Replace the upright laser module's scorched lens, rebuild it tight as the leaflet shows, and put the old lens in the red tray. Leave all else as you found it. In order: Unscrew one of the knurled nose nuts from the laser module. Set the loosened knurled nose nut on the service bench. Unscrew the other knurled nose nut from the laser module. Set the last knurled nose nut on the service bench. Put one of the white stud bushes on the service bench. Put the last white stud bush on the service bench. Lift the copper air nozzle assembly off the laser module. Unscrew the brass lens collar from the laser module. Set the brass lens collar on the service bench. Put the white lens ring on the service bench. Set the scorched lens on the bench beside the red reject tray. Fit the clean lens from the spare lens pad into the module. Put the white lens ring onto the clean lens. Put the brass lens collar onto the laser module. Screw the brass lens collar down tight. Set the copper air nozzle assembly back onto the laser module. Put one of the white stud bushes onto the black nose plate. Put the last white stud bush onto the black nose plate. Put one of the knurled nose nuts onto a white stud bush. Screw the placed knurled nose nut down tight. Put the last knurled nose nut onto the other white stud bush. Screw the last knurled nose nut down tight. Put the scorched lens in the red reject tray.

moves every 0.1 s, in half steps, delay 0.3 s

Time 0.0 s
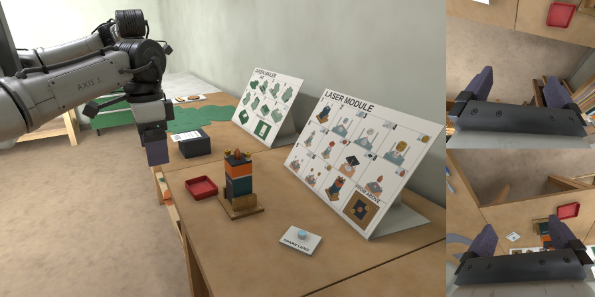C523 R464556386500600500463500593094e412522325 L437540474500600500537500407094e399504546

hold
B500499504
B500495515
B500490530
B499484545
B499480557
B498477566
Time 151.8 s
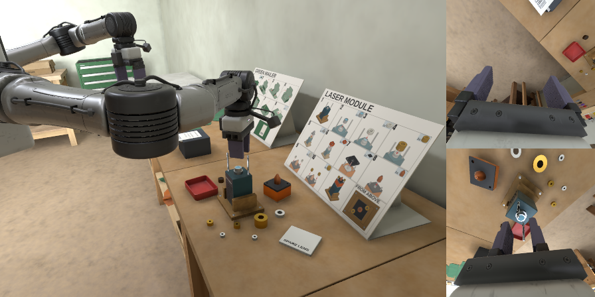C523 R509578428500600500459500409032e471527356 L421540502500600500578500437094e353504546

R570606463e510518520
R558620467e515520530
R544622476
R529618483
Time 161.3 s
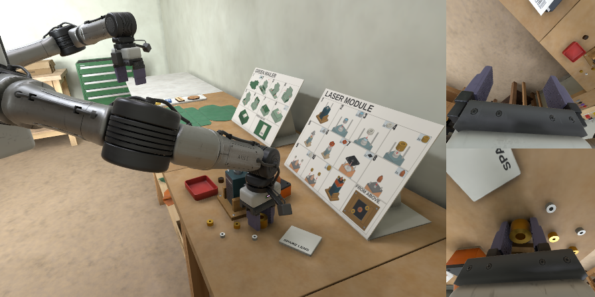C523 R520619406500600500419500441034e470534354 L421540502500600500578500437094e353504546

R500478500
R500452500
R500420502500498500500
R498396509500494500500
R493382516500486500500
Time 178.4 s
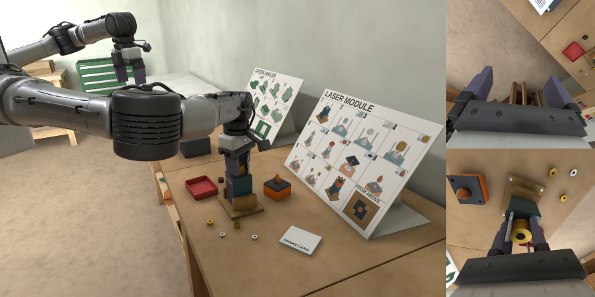C523 R507591429500600500427500432034e472530357 L421540501500600500578500437094e353503545

R500500502500500500500
R498500502500452500500
R498500502500404500500
R500500500500382500500
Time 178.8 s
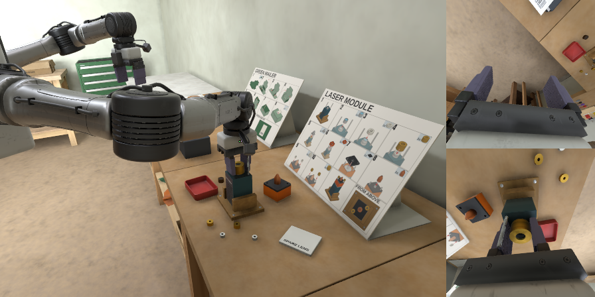C523 R507591429500600500410500457034e472530357 L421540501500600500578500437094e353503545

R500500498500378500500e502494500
R500500498500380500500
R500498498500388500500
R500500498500418500500
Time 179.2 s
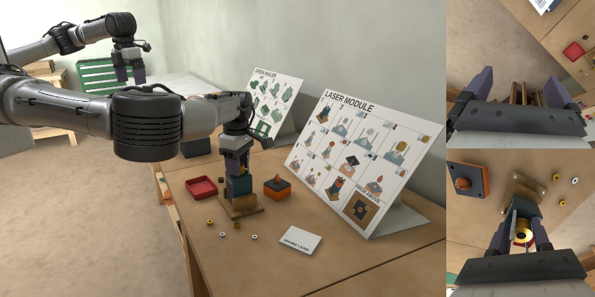C523 R507591429500600500446500416041e472530357 L421540502500600500578500437094e353503545

R500500500502452500485
R500500500500478500500
R500500500500492500500
hold
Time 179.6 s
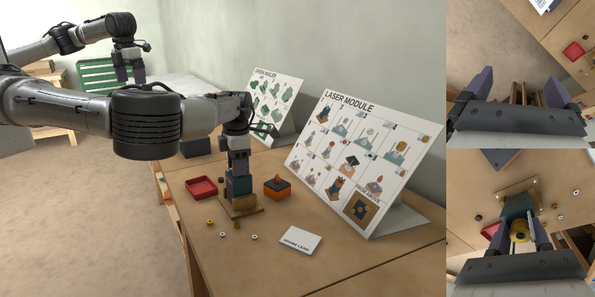C523 R507591429500600500523500403041e472530357 L421540502500600500578500437094e353503545

hold
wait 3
R500500502500548500500
R500502502500598500500
R500502502500622500500
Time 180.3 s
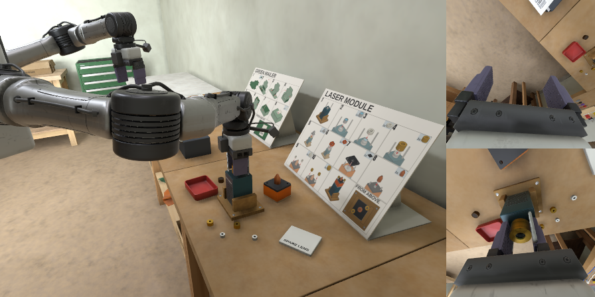C523 R507591429500600500529500404034e472530357 L421540501500600500578500437094e353503545

R500500502500622500500
R500500502500620500500
R500500502500614500500
R500500502500582500500e502494502
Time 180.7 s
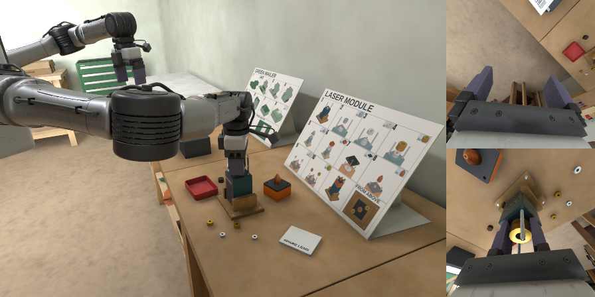C523 R507591429500600500485500401034e472530357 L421540501500600500578500437094e353503545

R500500502500546500510
R500500502500522500507
R500500502500500500500
R500500500500452500500
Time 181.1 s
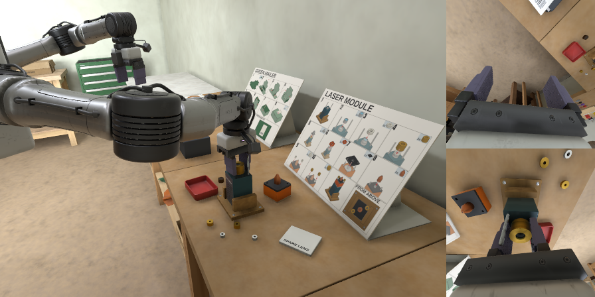C523 R507591429500600500414500449034e472530357 L421540501500600500578500437094e353503545

R498500500500406500500
R500500498500384500500
R500502498500378500500
R500500498500378500500
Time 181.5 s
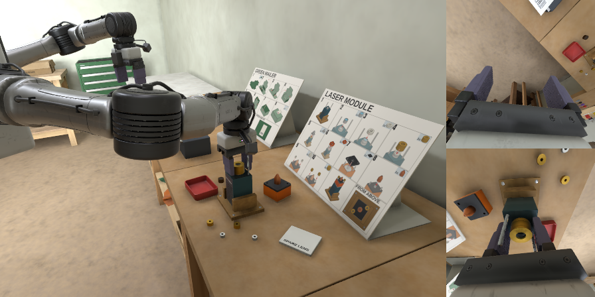C523 R507591429500600500416500445044e472530357 L421540502500600500578500437094e353503545

R500500498500386500500
R500500498500418500500
R500500500500454500485
R500500500500480500500
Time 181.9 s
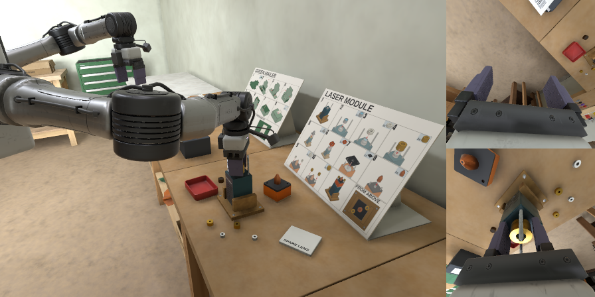C523 R507591429500600500487500401041e472530357 L421540502500600500578500437094e353503545

R500500500500500500500
R500500500500548500500
R500500502500594500500
R500500502500618500500e502494500
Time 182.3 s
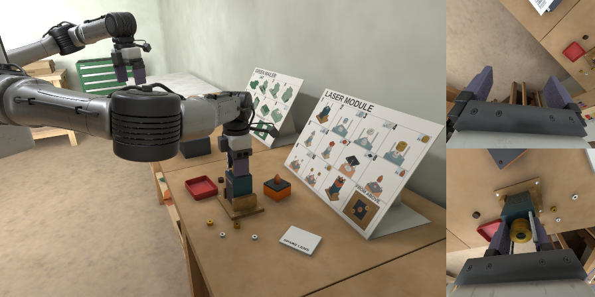C523 R507591429500600500528500404041e472530357 L421540502500600500578500437094e353503545

R500500502500622498500
R500500502500620498500
R500500502500612500500
R500500502500582500500
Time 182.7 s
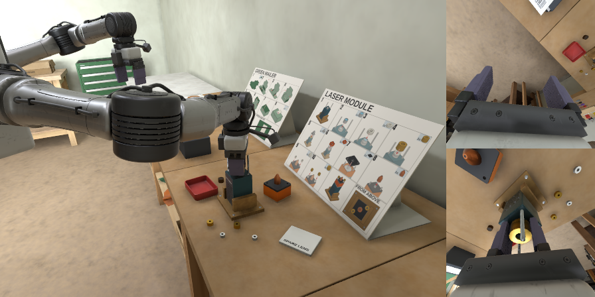C523 R507591429500600500474500404034e472530357 L421540501500600500578500437094e353503545

R500500502500548500510
R500500502500522500506
R500500502500500500500
R500500500500452500500
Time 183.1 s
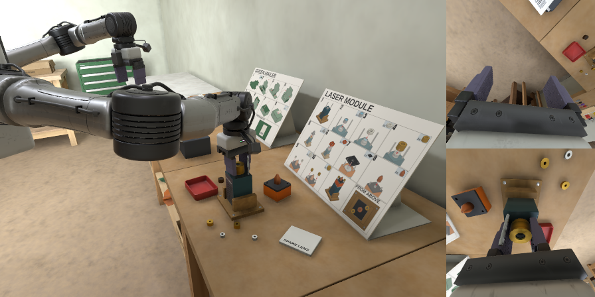C523 R507591429500600500414500449034e472530357 L421540501500600500578500437094e353503545

R500500500500406500500
R500500500500382500500
R500500498500378500500
R500500498500380500500
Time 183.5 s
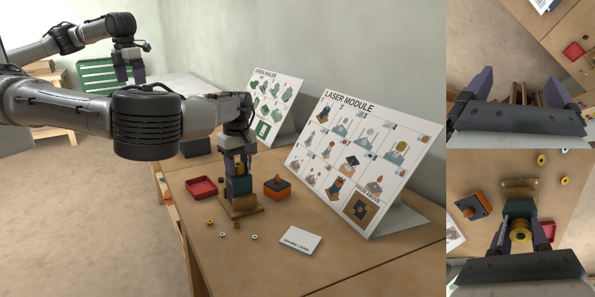C523 R507591429500600500416500445040e472530357 L421540501500600500578500437094e353503545

R500500498500388500500
R500500500500418500500e502492500
R500500500500452500485
R500498500500478500500
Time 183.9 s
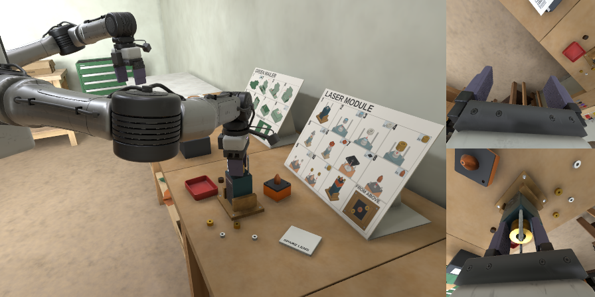C523 R507591429500600500487500401040e472530357 L421540502500600500578500437094e353503545

R500502498500500500500
R500500500500548500500
R500500502500594500500
R500500502500618500500
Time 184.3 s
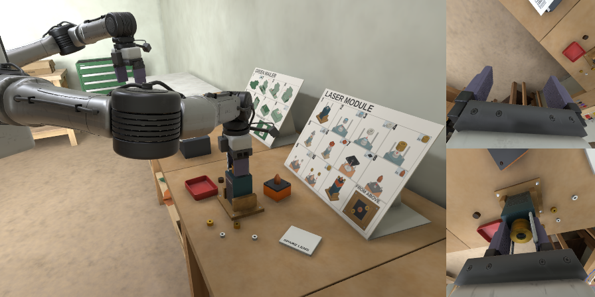C523 R507591429500600500529500404040e472529357 L421540502500600500578500437094e353503545

R500500502500622500500
R500500502500622500500
R500500502500614500500
R500500502500582500500
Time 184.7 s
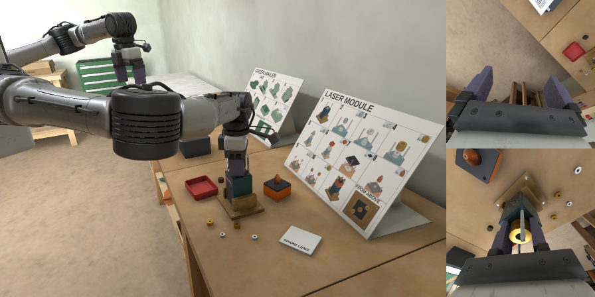C523 R507591429500600500474500404034e472530357 L421540501500600500578500437094e353503545

R500500502500546500510
R500500502500520500507
R500500502500500500500
R500500502500452500500
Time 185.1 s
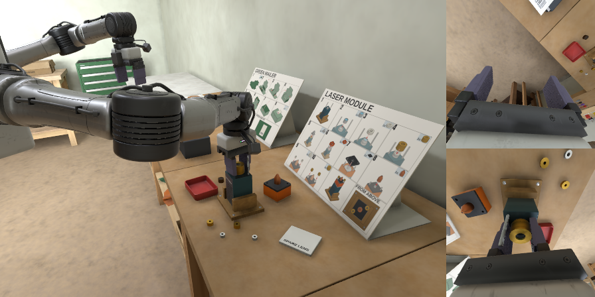C523 R507591429500600500414500449033e472530357 L421540501500600500578500437094e353503545

R500500500500406500500
R500500498500384500500
R500500498500378500500e502492498
R500500498500378500500
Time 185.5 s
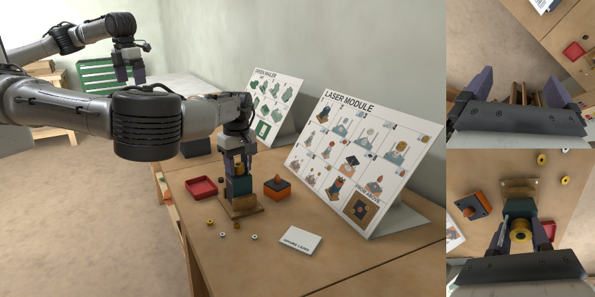C523 R507591429500600500416500445040e472530357 L421540502500600500578500437094e353503545

R500498500500388500500
R498500498500418500500
R498500500500452500485
R500500500500480500500
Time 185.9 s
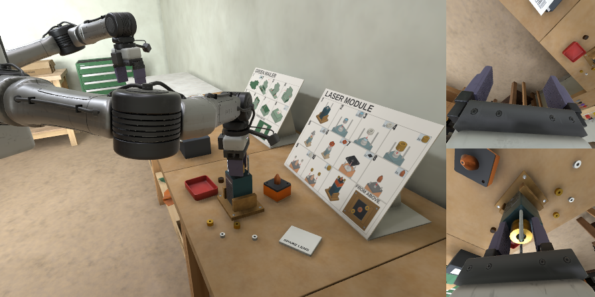C523 R507591429500600500477500403040e472529357 L421540501500600500578500437094e353503545

R500500500500492500500
hold
hold
hold
